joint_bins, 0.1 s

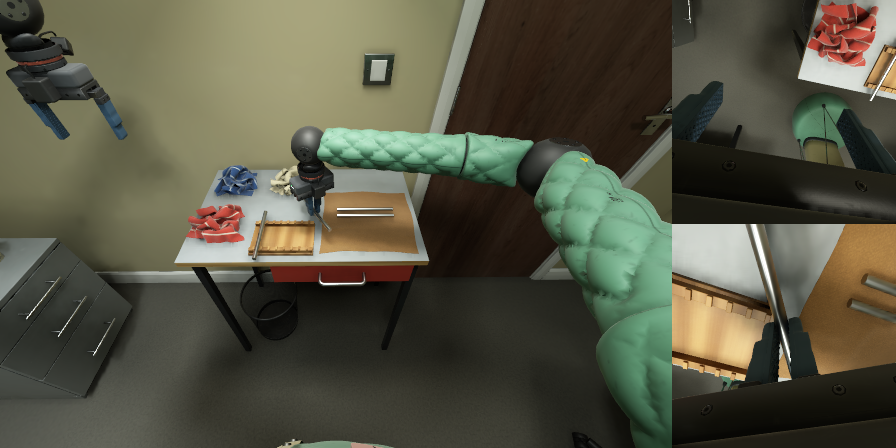R joints 79 23 -91 100 79 -86 45, 729 67 864, 0 1 -100, 54 -84 0, 11. L joints 114 75 -102 110 100 -98 35, 668 504 1138, 0 0 -100, 0 -100 0, 110. Torso joints 658. Base. Head 0 46. Camera 144 5 1418, 69 0 -72, 0 -100 0

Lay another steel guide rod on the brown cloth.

129 131 127 127 129 129 112 1 128 128 128 128 128 128 128 255 127 128 128 128 128 128
